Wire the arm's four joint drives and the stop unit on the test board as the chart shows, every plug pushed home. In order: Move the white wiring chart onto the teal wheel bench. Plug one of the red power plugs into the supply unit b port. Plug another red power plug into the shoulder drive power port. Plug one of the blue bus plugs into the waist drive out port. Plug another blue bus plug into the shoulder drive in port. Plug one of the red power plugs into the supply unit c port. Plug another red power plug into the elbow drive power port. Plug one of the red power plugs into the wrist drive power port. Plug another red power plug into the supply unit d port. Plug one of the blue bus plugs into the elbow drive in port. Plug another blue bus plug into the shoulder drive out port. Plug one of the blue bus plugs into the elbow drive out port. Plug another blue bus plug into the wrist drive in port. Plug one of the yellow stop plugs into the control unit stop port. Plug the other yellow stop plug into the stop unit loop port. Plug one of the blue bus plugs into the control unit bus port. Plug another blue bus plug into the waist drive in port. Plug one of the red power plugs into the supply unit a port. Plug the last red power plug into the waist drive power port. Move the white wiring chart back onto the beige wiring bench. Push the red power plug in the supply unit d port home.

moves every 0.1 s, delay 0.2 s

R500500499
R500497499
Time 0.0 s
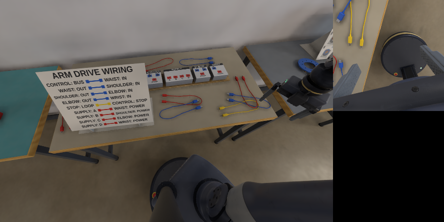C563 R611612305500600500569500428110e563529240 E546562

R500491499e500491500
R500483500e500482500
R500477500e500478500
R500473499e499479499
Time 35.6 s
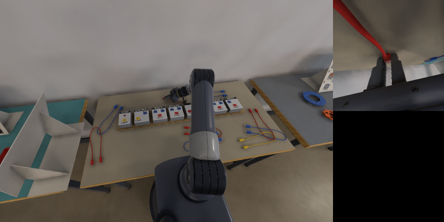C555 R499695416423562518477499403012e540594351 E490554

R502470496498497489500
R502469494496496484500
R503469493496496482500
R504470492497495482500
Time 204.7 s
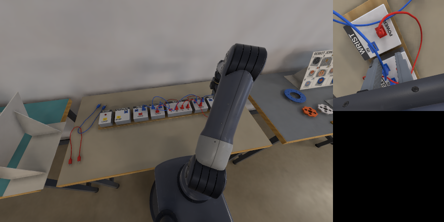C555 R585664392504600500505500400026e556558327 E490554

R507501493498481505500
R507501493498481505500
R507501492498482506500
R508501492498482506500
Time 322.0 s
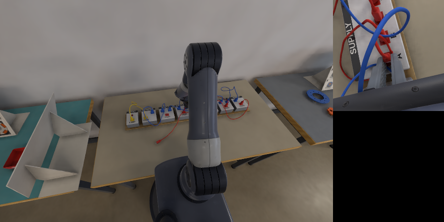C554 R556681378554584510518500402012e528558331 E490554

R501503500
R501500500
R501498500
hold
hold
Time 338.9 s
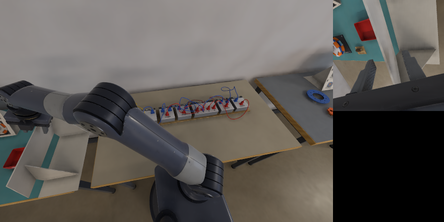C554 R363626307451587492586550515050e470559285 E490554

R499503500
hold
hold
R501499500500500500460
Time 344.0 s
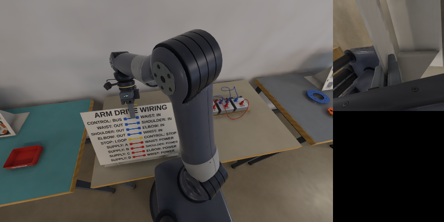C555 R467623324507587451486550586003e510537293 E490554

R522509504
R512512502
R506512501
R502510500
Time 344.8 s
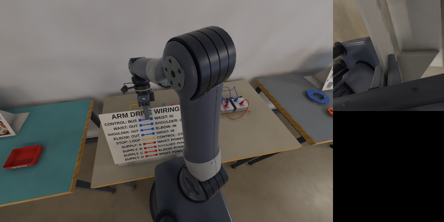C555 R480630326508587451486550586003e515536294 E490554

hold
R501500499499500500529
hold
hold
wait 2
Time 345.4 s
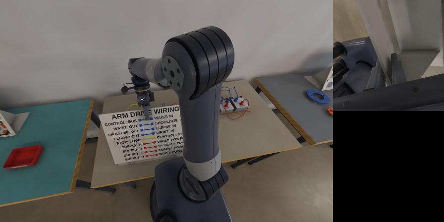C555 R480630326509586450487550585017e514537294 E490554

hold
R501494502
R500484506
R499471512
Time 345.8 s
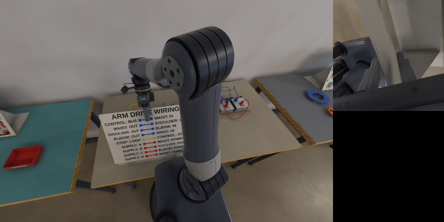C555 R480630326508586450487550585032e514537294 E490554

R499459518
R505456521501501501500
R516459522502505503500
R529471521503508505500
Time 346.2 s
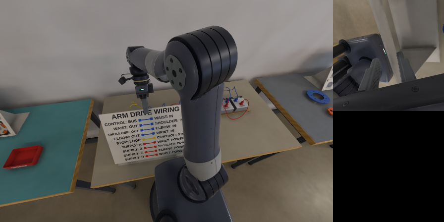C554 R479619331508586450486550585032e516536294 E490554

R542485519504509506500
R548495517505510505500
R550498517505510505500
R551499518505510505500
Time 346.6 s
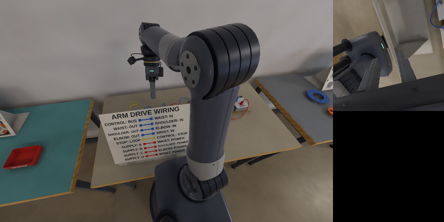C555 R490606341498589454492546589032e523534292 E490554

R551499518505510505500
R550499517505510504500
R550500518506510504500
R550500518506510504500
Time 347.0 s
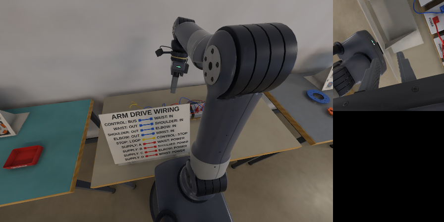C555 R512605348484591462503539592032e531533289 E490554

R550500518506510503500
R551501519506511503500
R550501518506511503500
R550502518507511503500
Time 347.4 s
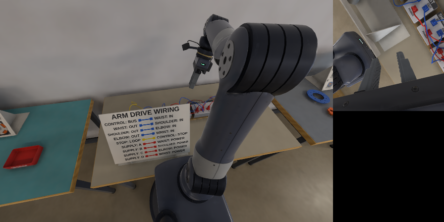C555 R534605356473592473515531594032e538533290 E490554

R551504518507511503500
R550506518506511503500
R549510518506511502500
R548516518507511502500
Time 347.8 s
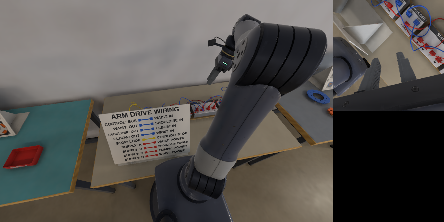C554 R556606364464593488530524593032e546535295 E490554

R545523517507512502500
R540531514507512502500
R534539512507512501500
R525545510507512501500
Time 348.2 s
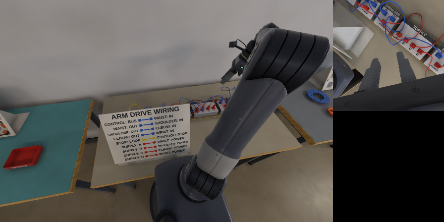C555 R577613372460592503544517588032e556540301 E490554

R518549507507512501500
R512551505507512501500
R508553504508512500500
R504552504507512500500
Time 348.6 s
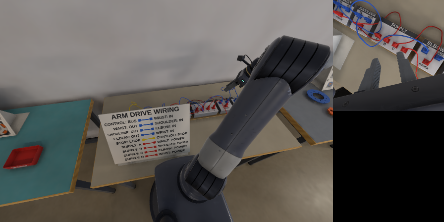C555 R589632376460589519559509580032e565545305 E490554

R501553503507513500500
R499549503506510500500
R498540502503506500500
R497529502
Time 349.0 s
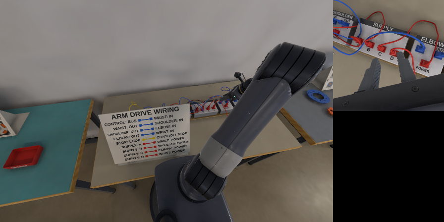C555 R592655378464586536573502569032e571550309 E490554

R497519502
R498511501
hold
hold
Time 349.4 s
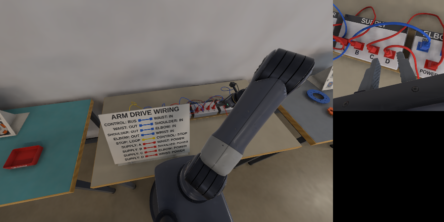C555 R591669380466585540576501565032e575556314 E490554

hold
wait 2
R498500499
hold
hold
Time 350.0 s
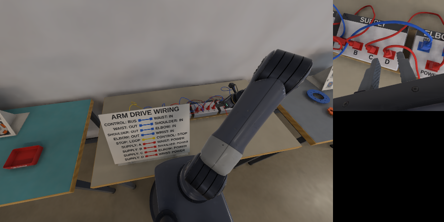C555 R591670380466585540576500565032e575556314 E490554

hold
R499508500501500500492
R497517501
R496520503
R496518504
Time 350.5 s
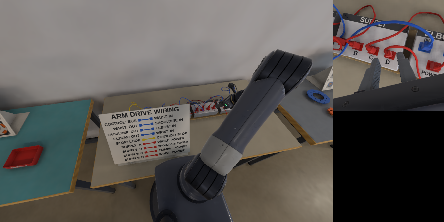C554 R590672380466585540576500565032e576557315 E490554

R496512504
R497506503
R498502501
hold
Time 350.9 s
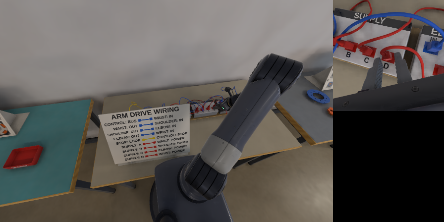C555 R589680381465585541576500565024e577562319 E490554

hold
hold
R500500499500500500476
hold
hold
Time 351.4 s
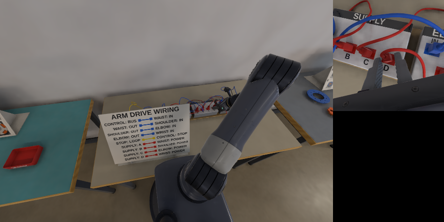C555 R588680382466585541576500565024e577562320 E490554

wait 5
R500502500
R500504500
R500507500
R500509500
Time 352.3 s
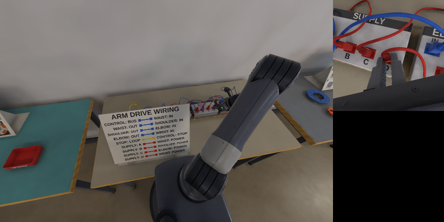C554 R588680382465585541576500565012e577562320 E490554

hold
hold
R499505500
R499502500
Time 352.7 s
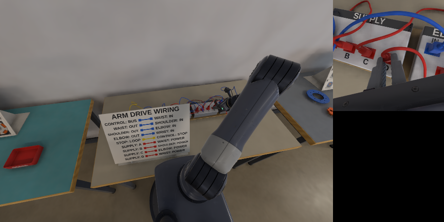C554 R589681382465584542576500565012e578563320 E490554

R499500500
R500498500
R500497500
hold
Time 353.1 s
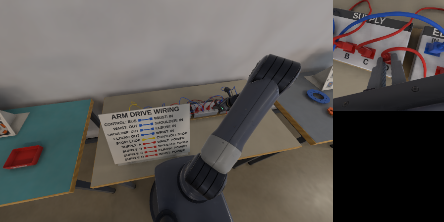C555 R588681382466585541576500565012e577562320 E490554

hold
hold
R500499500
R500501500
hold
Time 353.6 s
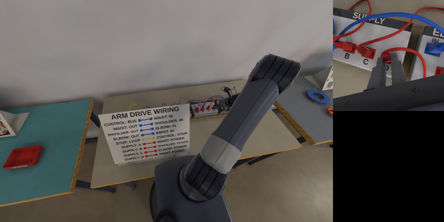C555 R588681382466585540576500565012e577562320 E490554

hold
R500501500500500500514
R500501500500500500511
R499501499
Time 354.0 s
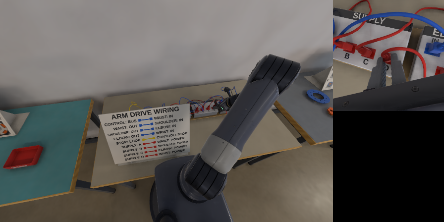C554 R588681382465585540576500565012e577563320 E490554

hold
R501494498
R503484496
R505471492500500499500
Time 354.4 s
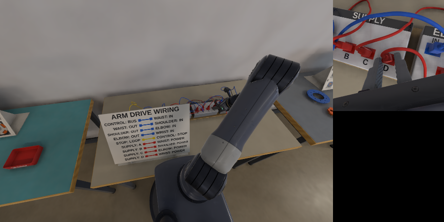C555 R588681382465585540576500565023e578563320 E490554

R507460489
R508454488498500499500
R508451488497500498500
R508451488496500497500
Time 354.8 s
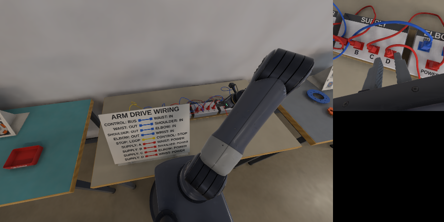C555 R591667378466585540576500565023e575555314 E490554

R507451487496500496500
R507453484496500496500
R508455479496500497500
R510464470495500497500
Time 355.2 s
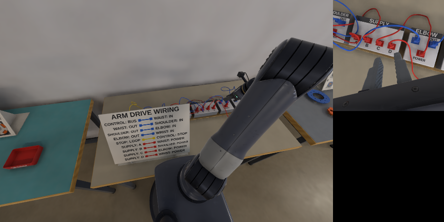C555 R594645373471589535576499564023e567545303 E490554

R513476461495500497500
R513489458496499497500
R511499464497499497500
R508504473497500498500
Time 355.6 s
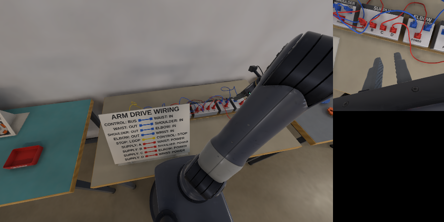C554 R600632359476592530577500564023e561538292 E490554

R505505482
R503504490499500499500
R501502496
hold
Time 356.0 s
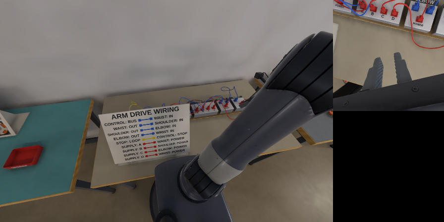C554 R603633348478594527577500564023e560536286 E490554

hold
hold
hold
R500500500
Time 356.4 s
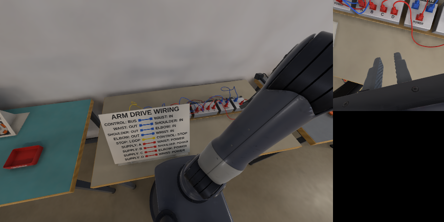C554 R603633348478594526576500564023e560535286 E490554

hold
R500500500
hold
hold
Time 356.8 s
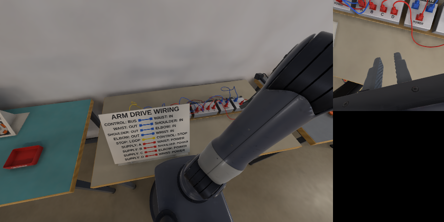C554 R603634348478594526576500564023e560536286 E490554

done
